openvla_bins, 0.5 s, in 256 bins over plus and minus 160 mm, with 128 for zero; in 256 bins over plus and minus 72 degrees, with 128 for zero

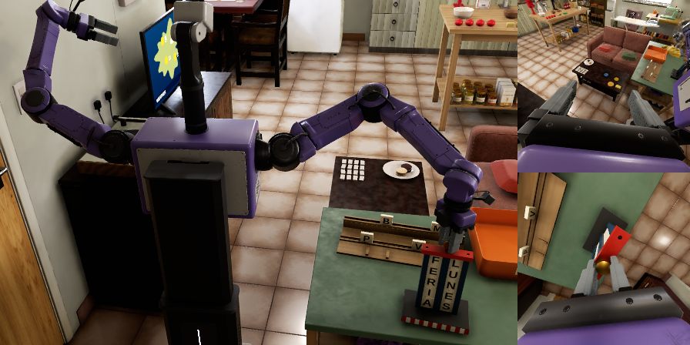R 507 191 1364, 3 85 52, 40 47 -79, 26. L -503 -477 1778, 88 21 44, 23 60 -76, 94. Base. Camera 1148, -3 -86 -52

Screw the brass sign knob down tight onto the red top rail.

128 128 128 128 128 128 121 128 128 128 128 128 128 255 128 128 128
